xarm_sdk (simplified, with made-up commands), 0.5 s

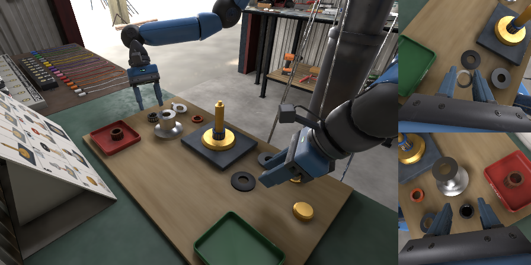R 566 -337 73, 19 54 -82, 94 -34 0, 53. L 562 108 87, 20 -54 -82, -94 -35 0, 34. Base. Camera 886 257 441, -53 -60 -60, -73 68 -3
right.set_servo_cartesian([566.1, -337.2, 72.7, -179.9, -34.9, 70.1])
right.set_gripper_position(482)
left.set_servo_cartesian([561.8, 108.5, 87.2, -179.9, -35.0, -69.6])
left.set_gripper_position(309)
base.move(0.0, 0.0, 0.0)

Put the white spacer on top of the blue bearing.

right.set_servo_cartesian([566.0, -337.4, 72.7, -179.9, -34.9, 70.1])
left.set_servo_cartesian([539.4, 27.4, 160.9, -180.1, -35.1, -69.7])
left.set_gripper_position(223)
base.move(-0.1, 0.2, 0.0)
